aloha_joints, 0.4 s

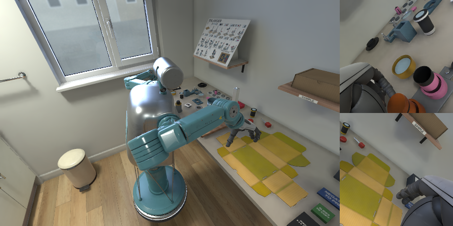R joints 58 132 -19 132 118 -56 23, 382 -385 1042, 0 0 -100, 100 0 0, 96, tips 15 -12 123, 21 106 124, 4 106 125. L joints 113 130 -100 85 115 -60 -53, 232 688 806, 0 0 -100, -100 0 0, 18, tips 17 -24 106, 17 -69 108, 6 -44 63. Torso joints 156. Base. Camera 20 -790 1541, 15 81 -57, 97 -24 -9
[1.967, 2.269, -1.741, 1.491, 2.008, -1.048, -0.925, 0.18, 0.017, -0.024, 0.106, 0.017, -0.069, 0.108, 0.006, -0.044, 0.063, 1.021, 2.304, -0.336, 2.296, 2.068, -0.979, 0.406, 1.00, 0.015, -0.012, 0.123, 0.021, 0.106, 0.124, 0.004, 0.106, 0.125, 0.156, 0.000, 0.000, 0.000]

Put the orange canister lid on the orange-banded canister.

[1.966, 2.269, -1.740, 1.491, 2.007, -1.049, -0.924, 0.16, 0.017, -0.025, 0.106, 0.017, -0.068, 0.108, 0.006, -0.045, 0.063, 1.020, 2.304, -0.335, 2.296, 2.068, -0.979, 0.406, 1.00, 0.015, -0.012, 0.123, 0.021, 0.106, 0.124, 0.004, 0.106, 0.125, 0.156, 0.000, 0.000, 0.000]
